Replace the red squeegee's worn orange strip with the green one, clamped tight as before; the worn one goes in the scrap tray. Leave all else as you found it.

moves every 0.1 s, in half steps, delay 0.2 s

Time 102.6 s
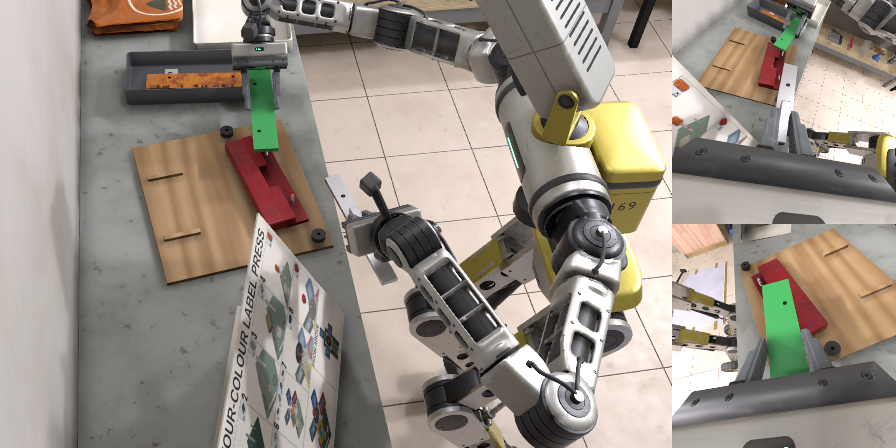C550 R479806582510564424401500487047e545778619 L523768481470562573593500538014e586754389

R540522404498474500500
R536518415498476500500
R529514430500482500500
R521510451500488500500
R513506472500492500500
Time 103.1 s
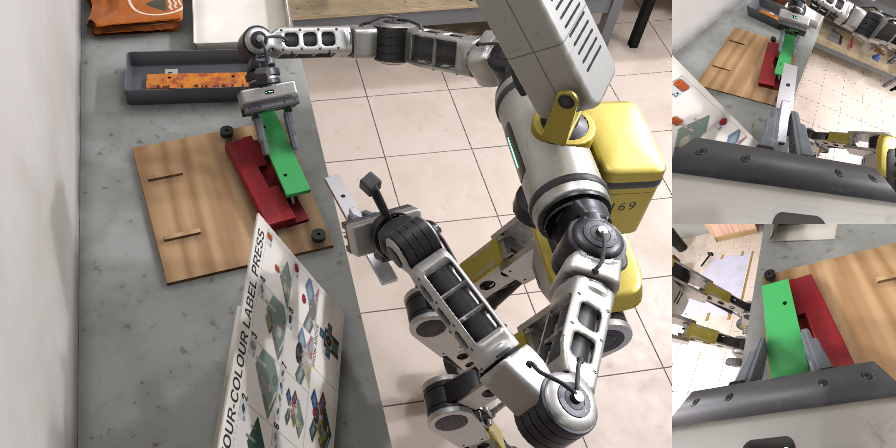C550 R490812557528564428407500464047e544784615 L523768481470562573593500538014e586754389

R507502487
hold
hold
hold
R497506504500498500500
R497512504
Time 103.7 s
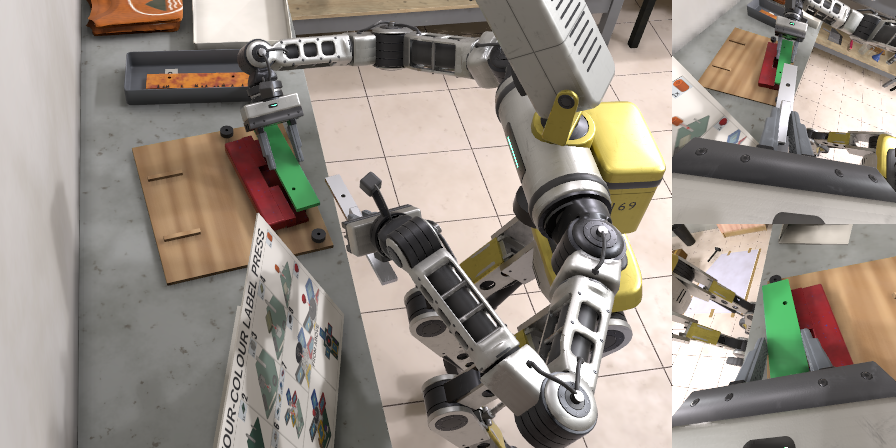C550 R492813551531564430409500459047e543786612 L523768481470562573593500538014e586754389

R498512502
R500512500
R500512500
R500512500
R500516500
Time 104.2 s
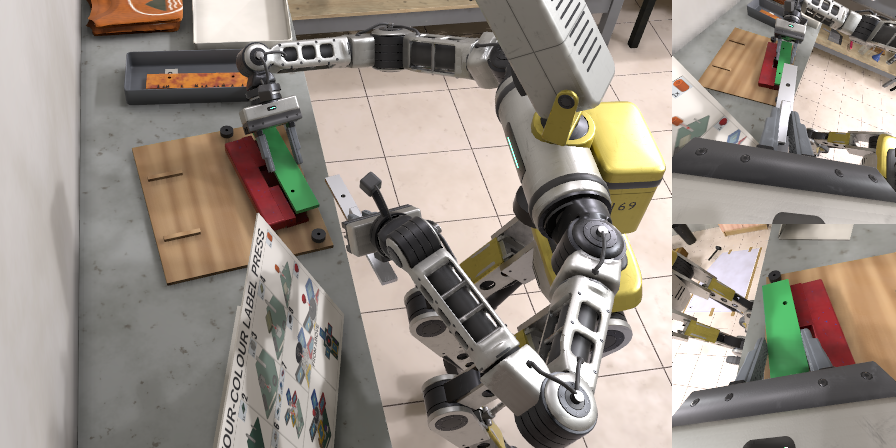C550 R492815552532564430409500458047e543787612 L523768481470562573593500538014e586754389

R500520500
R500520500
R500518500
R500510500
hold
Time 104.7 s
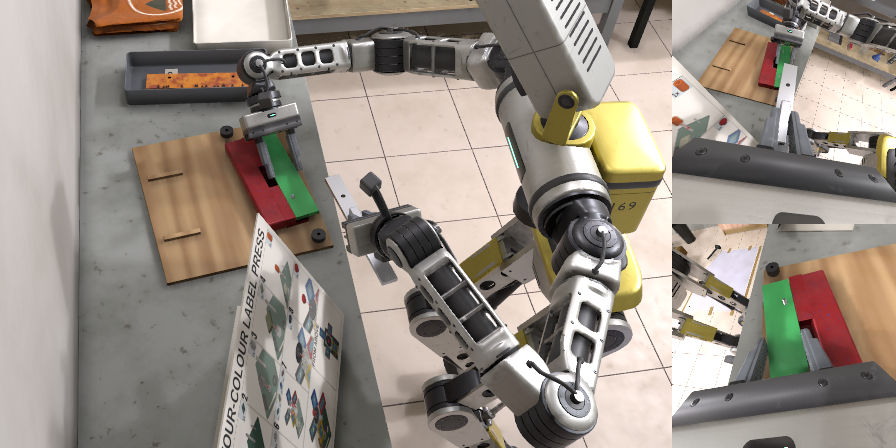C550 R492820552532564430409500458047e543788611 L523768481470562573593500538014e586754389

R500502500500500500500
hold
R500502500500500500510
R500502500500500500509
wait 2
R500498500
